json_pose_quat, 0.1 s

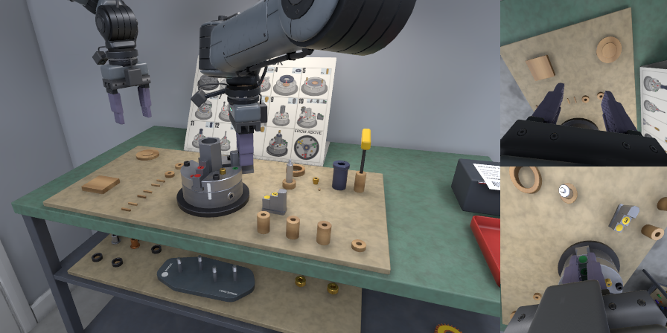R 292 24 101, 0 0 -100, -86 -52 0, 16. L 330 331 160, 0 0 -100, 91 -40 0, 62. Base. Camera -302 -206 382, 85 31 -43, 34 -94 -2
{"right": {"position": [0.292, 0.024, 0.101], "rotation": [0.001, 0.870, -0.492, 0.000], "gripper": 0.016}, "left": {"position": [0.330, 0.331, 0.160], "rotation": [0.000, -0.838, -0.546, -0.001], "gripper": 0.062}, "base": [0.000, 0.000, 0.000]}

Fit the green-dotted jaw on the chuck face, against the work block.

{"right": {"position": [0.284, 0.037, 0.102], "gripper": 0.000}, "left": {"position": [0.331, 0.330, 0.160]}}
